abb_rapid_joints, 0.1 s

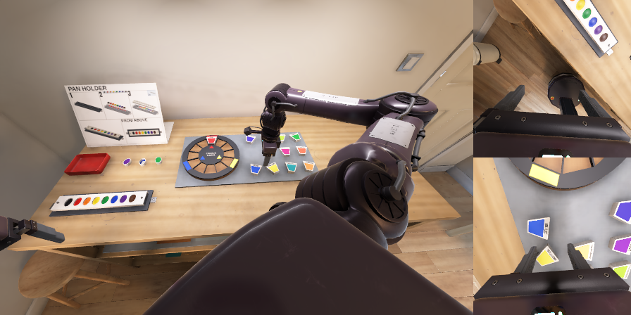R joints 112 95 -121 111 -82 -5 -118, 346 -459 76, 0 1 -100, 70 -72 0, 61. L joints 136 45 -130 111 -74 27 149, 454 235 227, 0 0 -100, 0 -100 0, 110. Torso joints 761. Base. Head -44 50. Camera 110 -55 618, 46 -44 -77, -69 -72 0
T_ROB_R: MoveAbsJ [112.2,95.0,-120.5,110.6,-82.3,-4.6,-118.4], vmax, fine, tool0;
T_ROB_R: g_MoveTo 61.0;
T_ROB_L: MoveAbsJ [136.1,44.8,-130.3,111.3,-74.1,27.0,148.9], vmax, fine, tool0;
T_ROB_L: g_MoveTo 110.0;
Set_torso [761.3];
Set_base [0.0,0.0,0.0];
Set_head [-43.9,50.1];

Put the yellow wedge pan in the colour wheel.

T_ROB_R: MoveAbsJ [101.0,100.2,-109.8,113.8,-82.6,-5.4,-137.5], vmax, fine, tool0;
T_ROB_L: MoveAbsJ [136.1,44.8,-130.4,111.2,-74.1,26.9,148.9], vmax, fine, tool0;
